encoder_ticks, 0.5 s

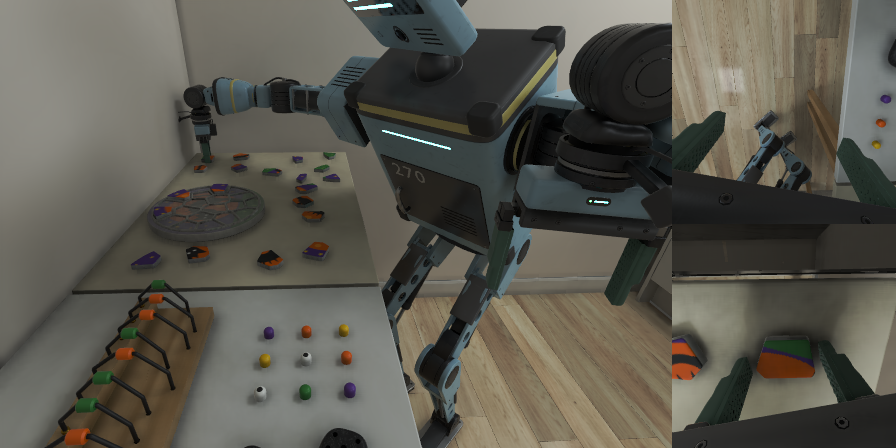R joints -5 86 38 47 87 -89 -20, 284 -825 17, -1 0 -100, -43 -90 0, 66. L joints 122 73 -60 121 -73 115 -90, 392 363 201, 0 0 -100, 61 -79 0, 110. Torso joints 324. Base. Camera 773 445 439, -58 -66 -48, -76 65 1
1996,3022,2481,2582,3035,1040,1815,66,3437,2875,1369,3427,1213,3360,1020,110,324,0,0,2048

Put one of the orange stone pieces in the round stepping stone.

2000,3022,2489,2582,3027,1031,1815,46,3437,2876,1369,3427,1213,3360,1019,110,324,0,0,2048
